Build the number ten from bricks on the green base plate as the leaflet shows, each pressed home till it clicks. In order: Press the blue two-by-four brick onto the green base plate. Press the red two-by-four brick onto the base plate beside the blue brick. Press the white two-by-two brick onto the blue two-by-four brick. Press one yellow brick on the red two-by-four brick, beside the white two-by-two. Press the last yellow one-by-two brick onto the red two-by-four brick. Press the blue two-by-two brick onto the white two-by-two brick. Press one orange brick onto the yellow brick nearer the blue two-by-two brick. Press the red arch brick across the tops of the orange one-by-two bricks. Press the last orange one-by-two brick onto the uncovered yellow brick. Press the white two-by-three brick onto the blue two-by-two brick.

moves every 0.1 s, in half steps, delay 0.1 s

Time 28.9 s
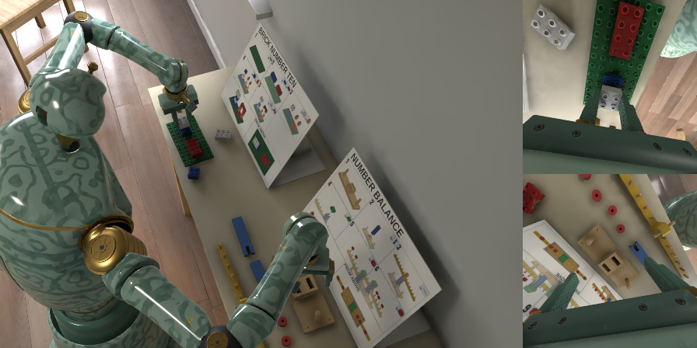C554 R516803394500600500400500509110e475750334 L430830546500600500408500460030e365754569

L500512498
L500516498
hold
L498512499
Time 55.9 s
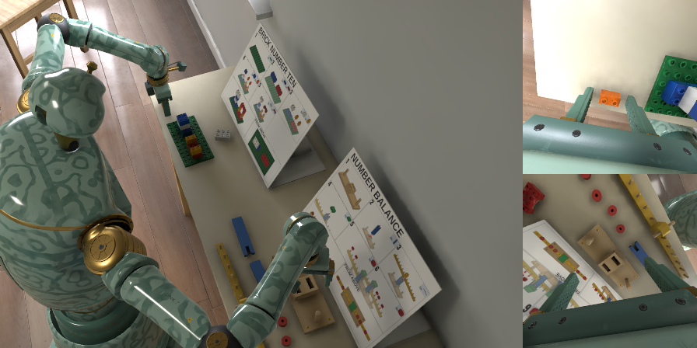C554 R516803394500600500400500509110e475749334 L412838569500600500535500406054e346755569

L498500499500500500460
L500500498500500500460
L500498500500500500460
L500498500500500500490
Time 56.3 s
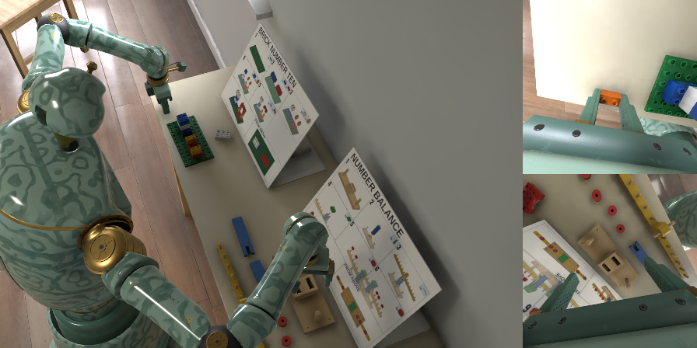C554 R516803394500600500400500509110e475749334 L412839569500600500535500406031e346755569

L498500500500500498490
L498500499500500498490
hold
L500498500
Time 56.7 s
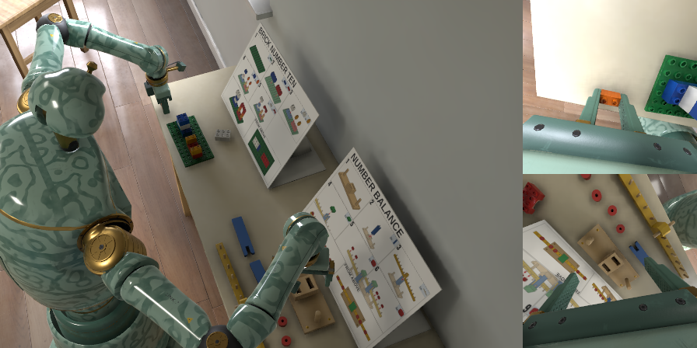C554 R516803394500600500400500509110e475749334 L412839569501600500536500407030e345755569

hold
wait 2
L501472498500506502500
L504444493500516502500
L515432478500538500500
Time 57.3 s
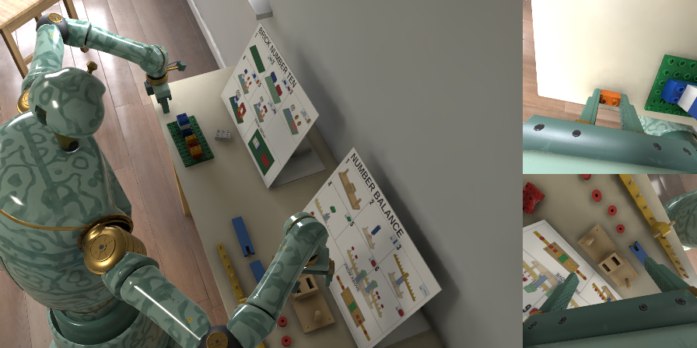C554 R516803394500600500400500509110e475749334 L412836569500600500534500406030e345754569

L527434460500558500500
L538444445500566502500
L544454437500566502500
L547462433498566500500e558476502
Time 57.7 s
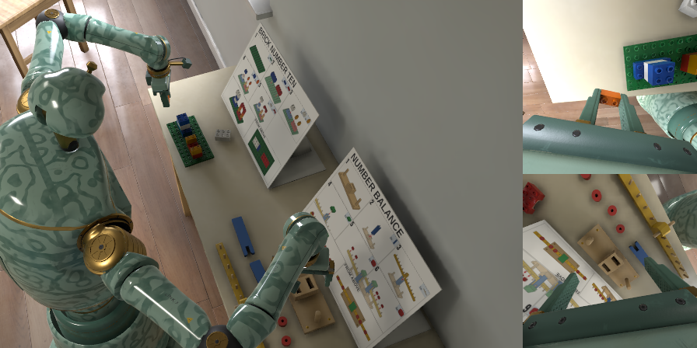C554 R516803394500600500400500509110e475749334 L416824563501600500502500400030e348751569

L546468429498568500500
L545476425500566500500
L545486423500566500500
L544496421500568500500
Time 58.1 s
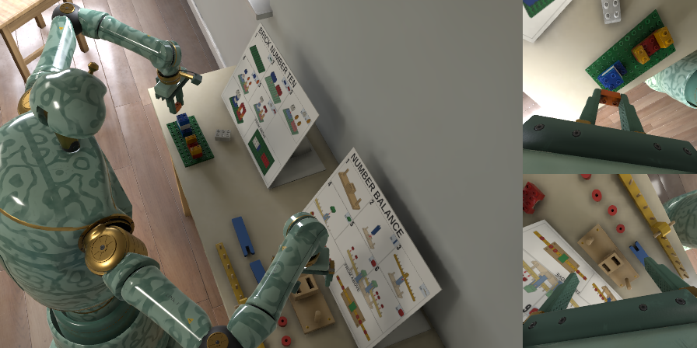C554 R516803394500600500400500509110e475750334 L428815546500600500447500415030e361746569

L541508424498566500500
L529526443498558500500
L517536469500546498500
L507526486500526498500
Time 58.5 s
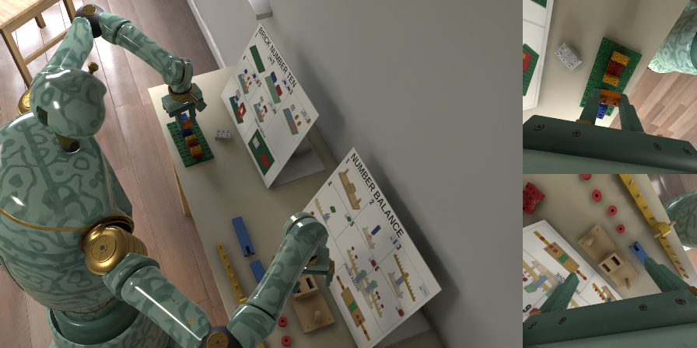C554 R516803394500600500400500509110e475750334 L436818531499600500413499450030e376747567

hold
L500500500500502500500
hold
L498500500
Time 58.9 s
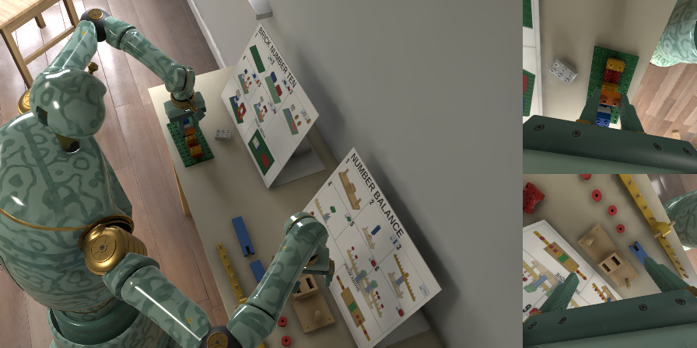C554 R516803394500600500400500509110e475750334 L437821529500600500408500461030e378750567

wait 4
L498498500
hold
hold
hold
L499512502
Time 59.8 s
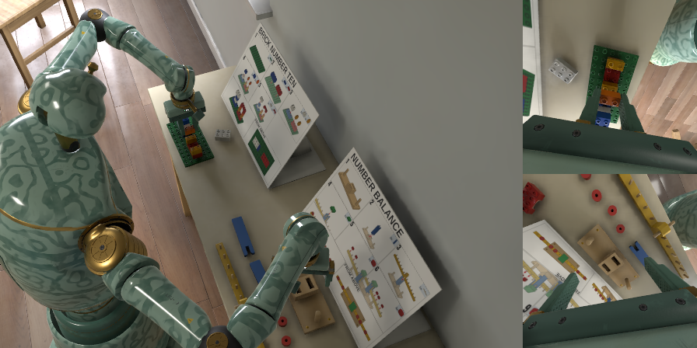C554 R516803394500600500400500509110e475750334 L437821529500600500408500461030e378750567

L497524503
L499524502
L500516500
L500510498
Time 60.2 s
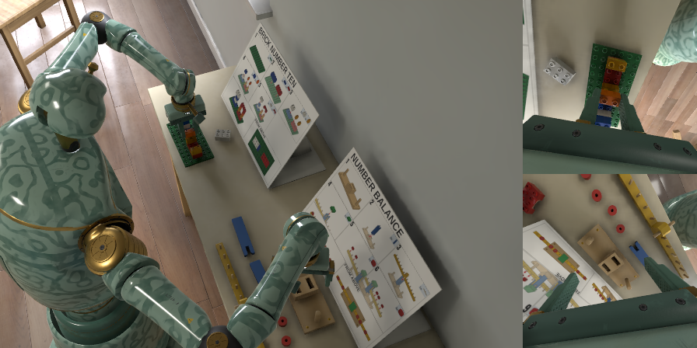C554 R516803394500600500400500509110e475750334 L437825530500600500408500461030e378752567

L498506500
L498504500
hold
hold
hold
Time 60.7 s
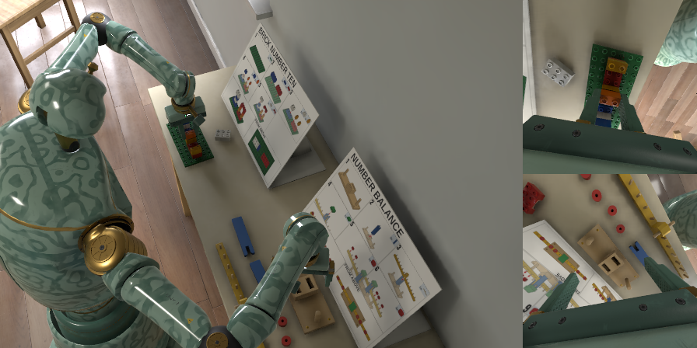C554 R516803394500600500400500509110e475750334 L437827530500600500408500461030e378753567

L500504500
L500510498
L500512498
R500500500 L498510500
L498510500
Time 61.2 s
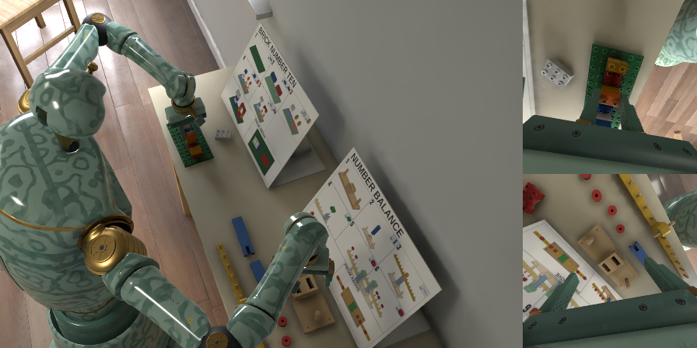C554 R516803394500600500400500509110e475750334 L437827530500600500408500461030e378753567

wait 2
L498506500
L498502500500500500517
L498500500
hold
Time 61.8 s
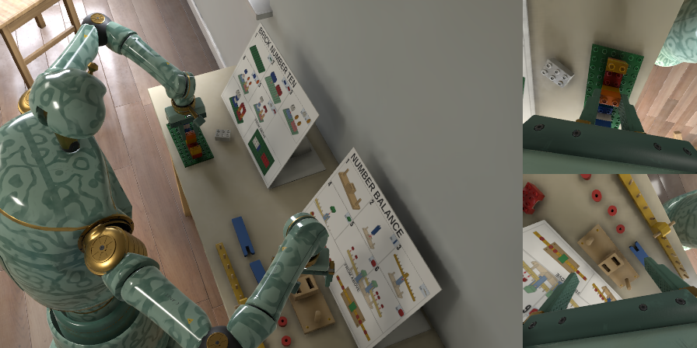C554 R516803394500600500400500509110e475750334 L437827530500600500408500461039e378754567

hold
R501500498500502500460 L500494500500498500500
R519504485500512500460 L502468501500490500500
R538506470500522500460 L506442507500476500500
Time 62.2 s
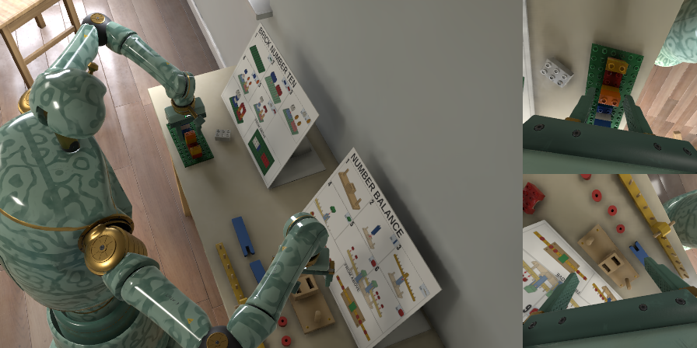C554 R516803394500600500400500510102e475750334 L437827530500600500408500461047e378753567

R549510459500528500483 L523448527500454500500
R554512453500532500500e500496502 L544468551500434500500e515470492
R554516453500532498500 L555490563500426500500
R551518450500532498500 L556504566500424500500
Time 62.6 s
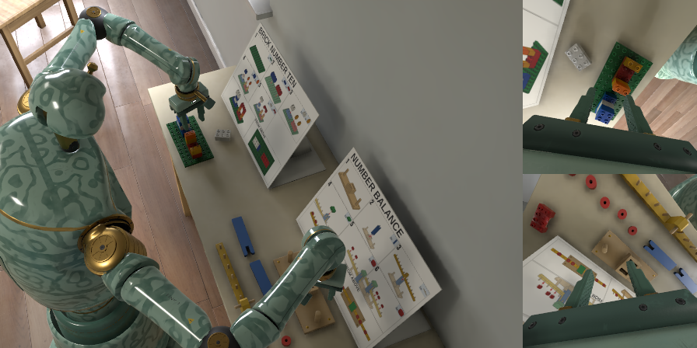C554 R526805385499600500404499530055e475750335 L442818536500600500426500433047e379747566

R545524448500534500500 L550514560500430500500
R542526446500534498500 L544516551501440498500
R537528443500532498500 L524510529501466498500
R535530442500532500500 L507504511502488500500
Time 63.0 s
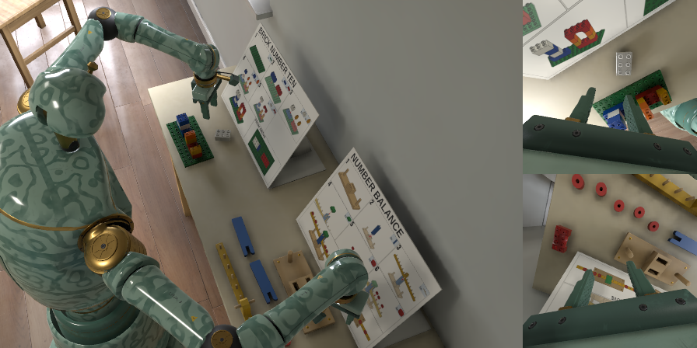C554 R537810374500600500415500553055e476751335 L453820549500600499469499405047e385747564

R533530442500532500500
R535530444500534498500
R538530445500532498500
R538530445500532498500
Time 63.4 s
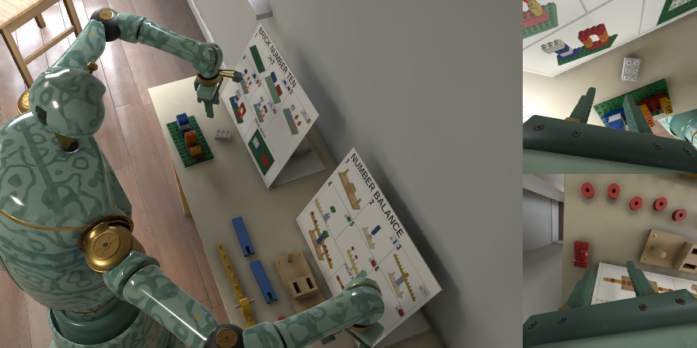C554 R545817361499600500431499572055e477753337 L454820550500600500474500403047e386747564

R536536448500532498500
R532542455500532498500
R519550470500530500500
R509554487500526500500
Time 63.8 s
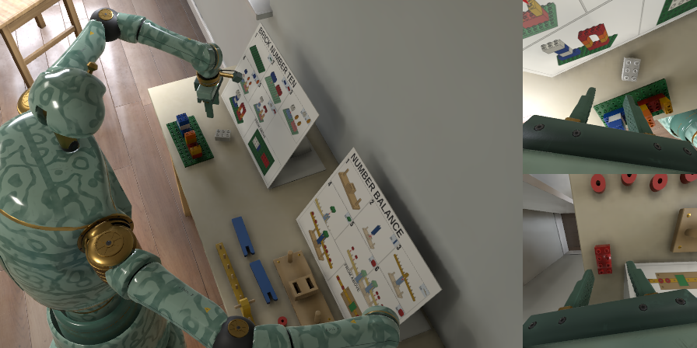C554 R552825350500600501450499587055e482756342 L454820550500600500474500403047e386747564

R503534497500516498500
R500510500
hold
hold
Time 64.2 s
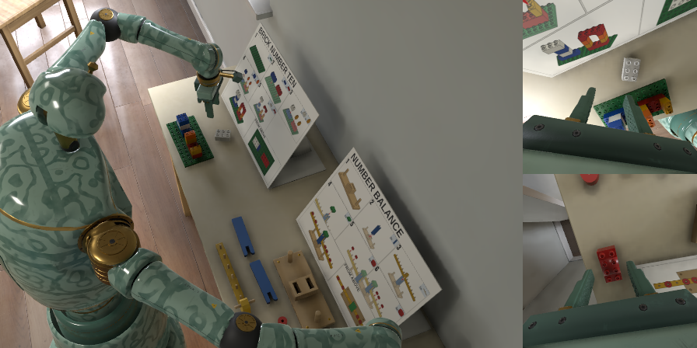C554 R554833348500600501462500592055e483760345 L454820550500600500474500403047e386747564

R500516500498498500500
R498532500
R499530502
R500518500
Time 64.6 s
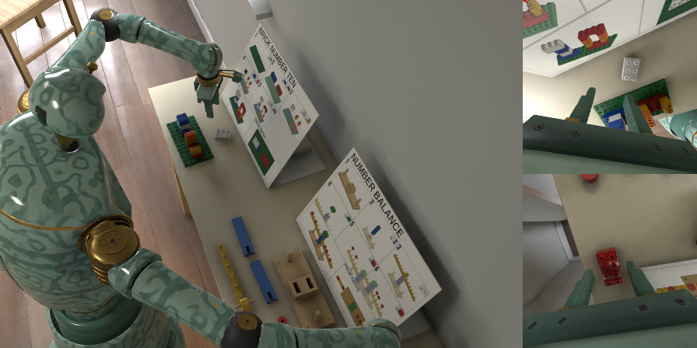C554 R554835349500600500461500592055e484761346 L454820550500600500474500403047e386747564

R500508500
hold
R498498500
R498498499500500500460
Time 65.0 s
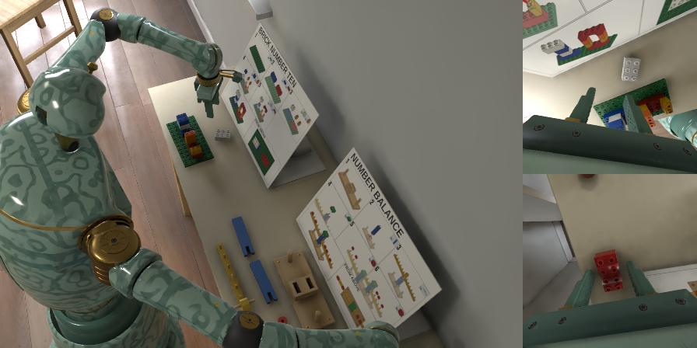C554 R554839349500600500461500592055e484763347 L454820550500600500474500403047e386747564

R500498498500500500460
R500498500500500500460
hold
hold
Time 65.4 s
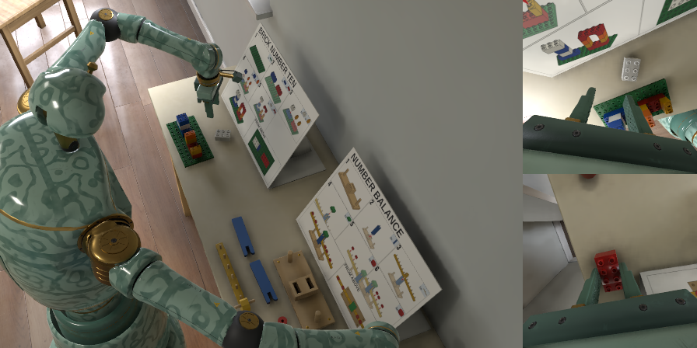C554 R554839349500600500461500592031e484763347 L454820550500600500474500403047e386747564

hold
R498454500500490500500
R498410500500478500500
R494396501500472500500
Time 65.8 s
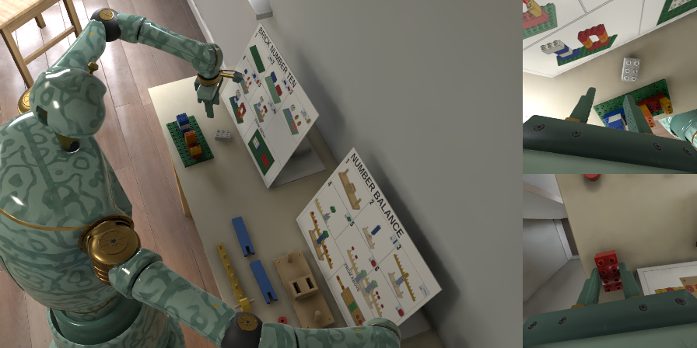C554 R554833349500600499456501590031e484761346 L454820550500600500474500403047e386747564

R492402508500468500500
R485412524500466502500e488460484
R475426539499466502500
R463446559498466500500
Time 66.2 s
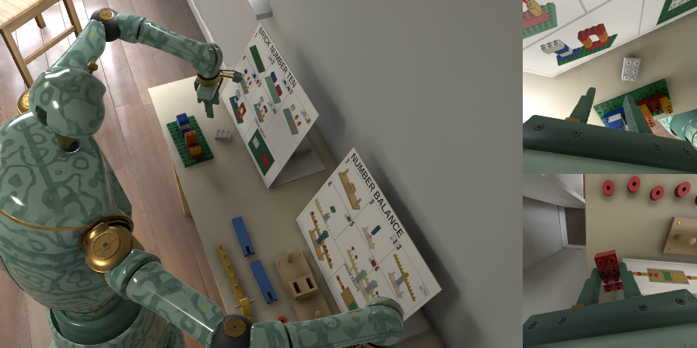C554 R552813353501600500436501577031e481752341 L454820550500600500474500403047e386747564

R454468571500464500500
R449482577500464502500
R445488578500466502500
R443490576500466502500
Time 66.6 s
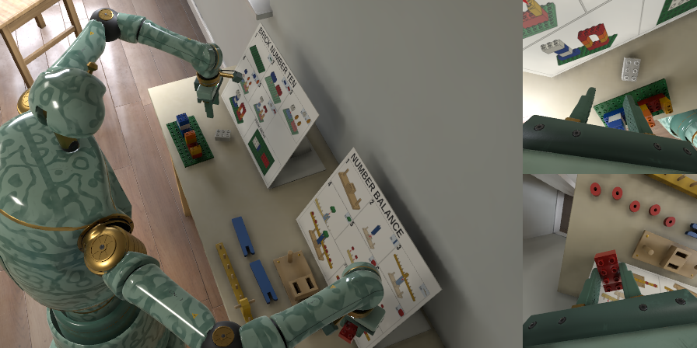C554 R542806368501600499418501557031e477749336 L454820550500600500474500403047e386747564

R437492571502464501500
R433492568502464501500
R430490567500466502500
R430490565500466502500
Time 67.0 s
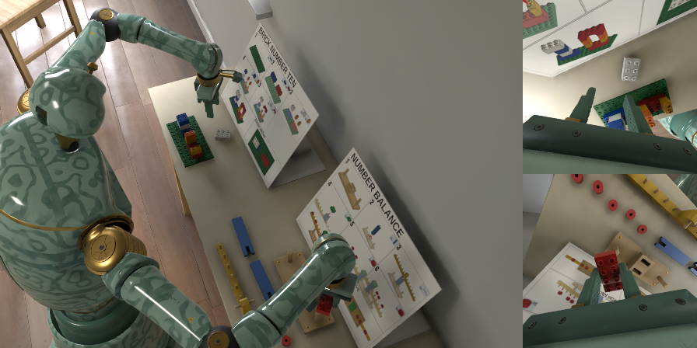C554 R530805382501600500407501537031e475750334 L454820550500600500474500403047e386747564

R427490564500464502500
R427490562500464502500
R427490564500464502500e511484512
R427490564500466502500
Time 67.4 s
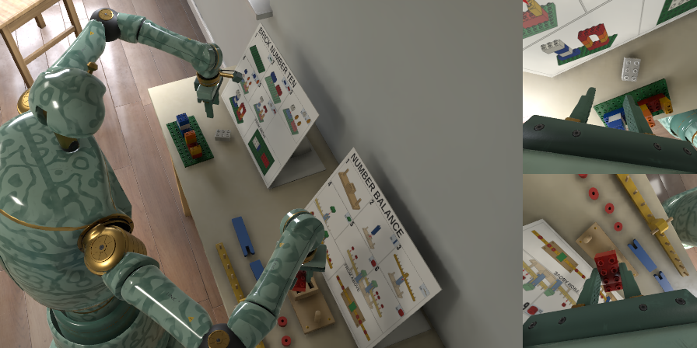C554 R515803396501600499401501511031e476749335 L454820550500600500474500403047e386747564

R427488564500466502500
R427490564500464502500
R429490563500464502500
R430488565502464501500
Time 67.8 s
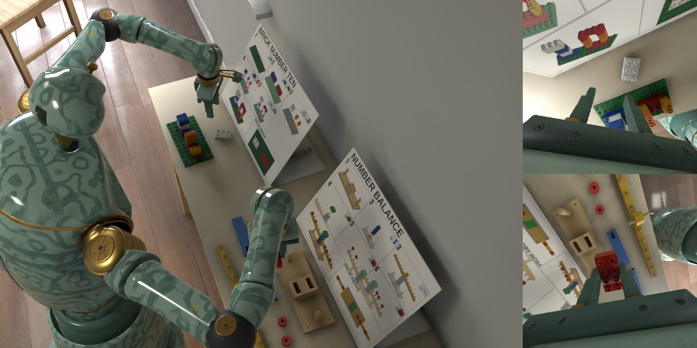C554 R498800411500600499402500482031e479745340 L454820550500600500474500403047e386747564

R430488565502466501500
R436490557500470502500
R446494547500474502500
R468496529500484500500
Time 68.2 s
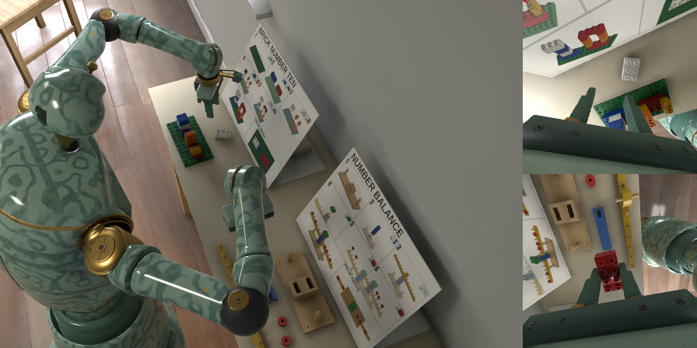C554 R484798424500600500409500459031e486742351 L454820550500600500474500403047e386747564

R488498509
R496498501502498501500
hold
R500500500500500500500
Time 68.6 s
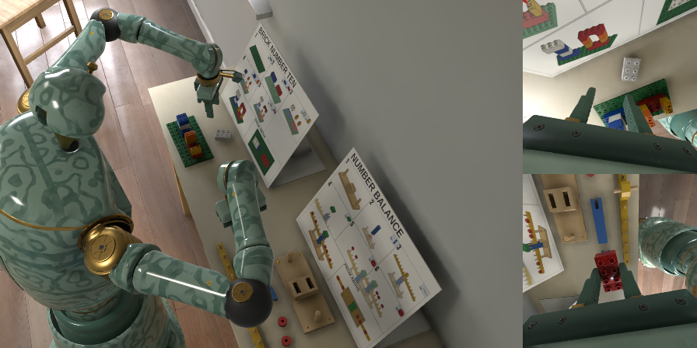C554 R482798426500600500411500454031e487741354 L454820550500600500474500403047e386747564

hold
B502504499
B506512498
R499498502 L499500502 B509520496
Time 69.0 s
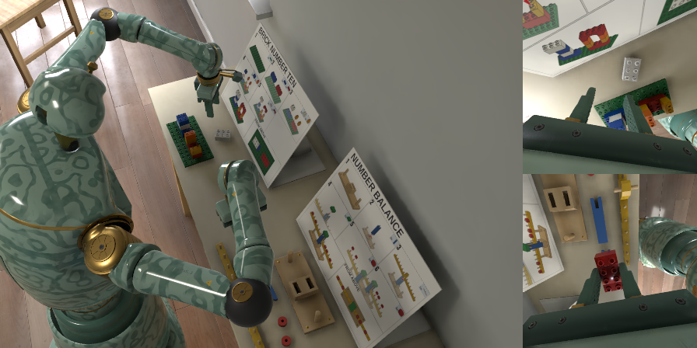C554 R482798427500600500411500455031e487741355 L454820550500600500474500403047e386747564

B512527495
B515533494
B518538492
B521542491
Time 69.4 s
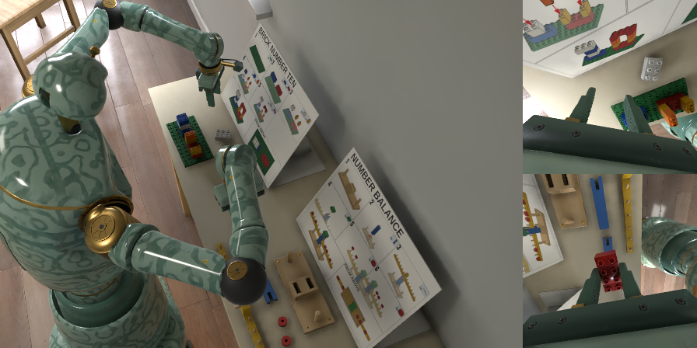C554 R480798440500600500410500456031e485741366 L455820564500600500472500404047e387747576

B522546491
B522547491
B522546491
B521544491
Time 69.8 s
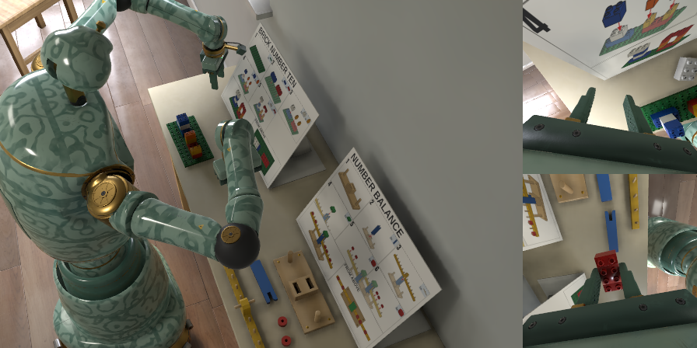C554 R479798456500600500409500458031e481741384 L457820581500600500470500405047e389747597

B520541491
B517536493
B514531494
B511524495
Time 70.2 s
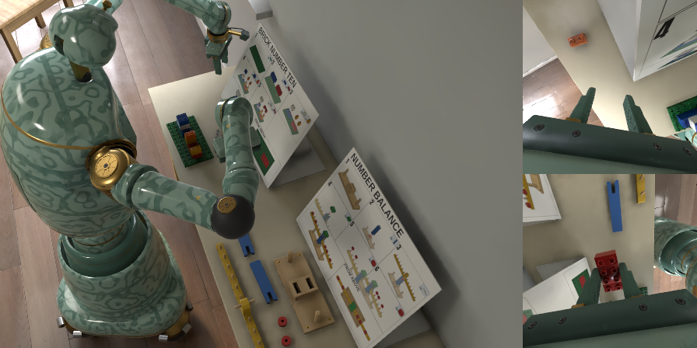C554 R478798475500600500408500461031e479741400 L459820600500600500467500405047e392747616

B508516497
B504508499
hold
hold
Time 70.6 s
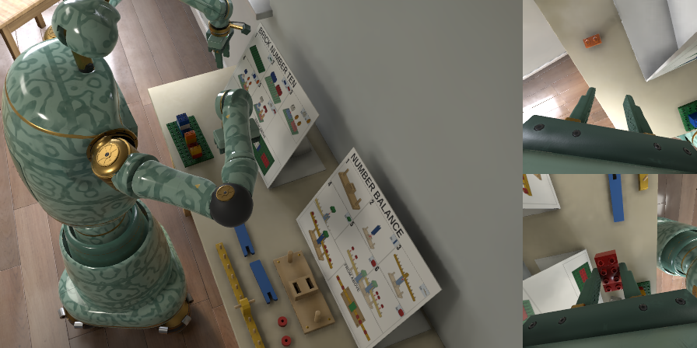C554 R478798480500600500408500462031e478741408 L460820606500600500467500406047e393747624

hold
hold
L508504525500490500507
L521508550500480500500
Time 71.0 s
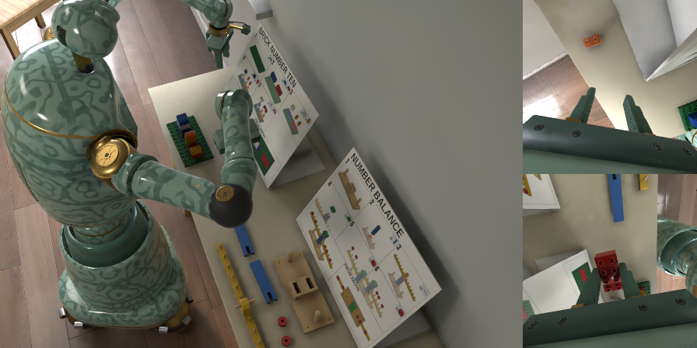C554 R478798480500600500408500462031e478741408 L460820606500600500468500405048e393747624

L531520566500472500500
L538532571500470500500
L549538556501468498500
L557536529501466498500
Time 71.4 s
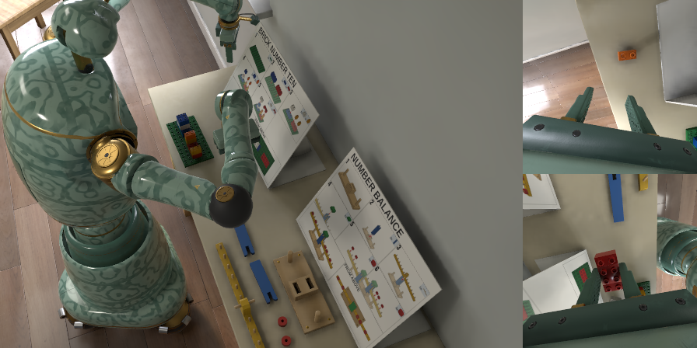C554 R478798480500600500408500462031e478741408 L468826620499600499488499401054e398751622

L558522485501466498500
L552508446501468498500
L540512438501476498500
L528520454502484500500
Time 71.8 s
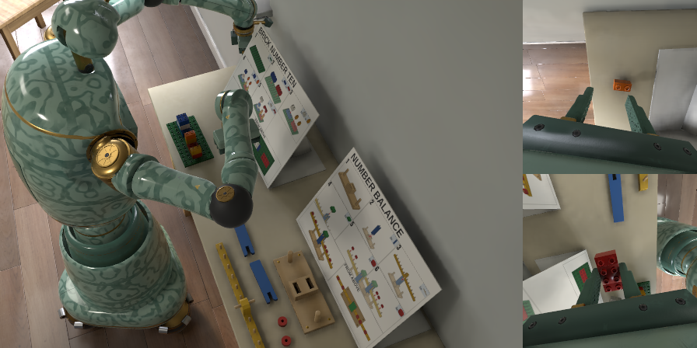C554 R478798480500600500408500462031e478741408 L480830615500600499512499401054e409756614

L513516476
L504504491500498498500
hold
L498498500
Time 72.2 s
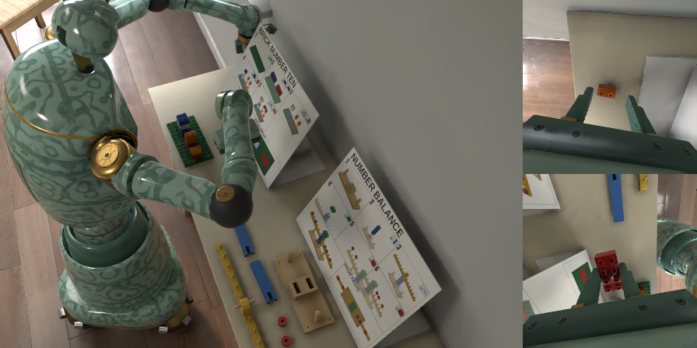C554 R478798480500600500408500462031e478741408 L483833610500600500518500402054e413758610

L499502502500498500500
L500514506500496500500e505502495
L499526511500494500500
L500524508
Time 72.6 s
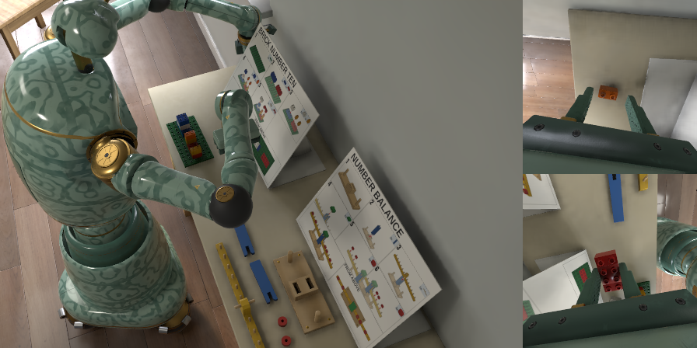C554 R478798480500600500408500462031e478741408 L483835611500600500520500402054e414758610

L499518502502498500500
hold
hold
hold
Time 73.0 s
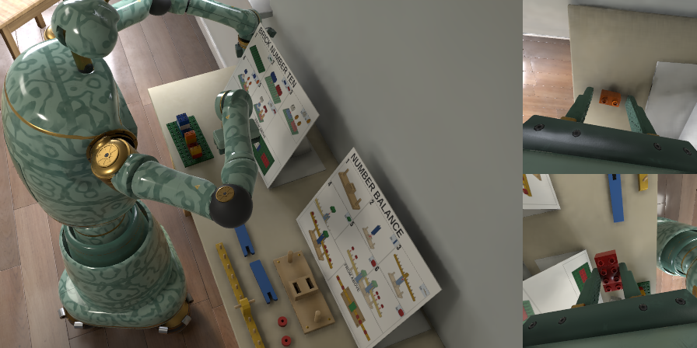C554 R478798480500600500408500462031e478741408 L482839612500600500522500402054e414760609

L500500500500500500460
L500500500500500500460
L500498498500500500460
L498498499500500500469
